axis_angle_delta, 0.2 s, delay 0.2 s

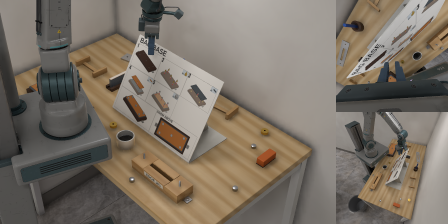R 410 121 289, -5 2 -100, -40 -91 0, 15. Base. Camera -165 -1284 1202, 33 72 -62, 91 -41 0

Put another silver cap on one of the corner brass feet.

position: 8.6 -5.7 1.9; rotation: 0.05 0.08 -1.00 7.9; gripper: 3.5
base: 0.0 0.0 0.0
